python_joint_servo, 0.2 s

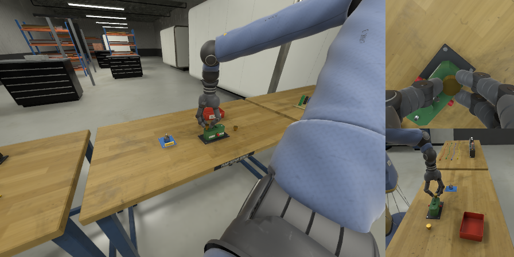R joints 3 128 -7 122 -66 29 110, 503 -605 104, 0 -1 -100, 96 26 0, 16, tips 0 -20 176, 15 17 177, -15 18 177. Torso joints 536. Camera 115 -73 474, 59 -62 -52, -73 -69 0
arm.servo_j([0.059, 2.240, -0.124, 2.128, -1.148, 0.512, 1.911])
arm.gripper.move(0.016)
arm.move_thumb(0.000, -0.020, 0.176)
arm.move_index(0.015, 0.017, 0.177)
arm.move_middle(-0.015, 0.018, 0.177)
torso.move(0.536)

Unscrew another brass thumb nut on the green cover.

arm.servo_j([0.062, 2.249, -0.136, 2.128, -1.129, 0.516, 1.512])
arm.gripper.move(0.001)
arm.move_thumb(0.000, -0.006, 0.170)
arm.move_index(0.015, 0.007, 0.174)
arm.move_middle(-0.015, 0.007, 0.173)
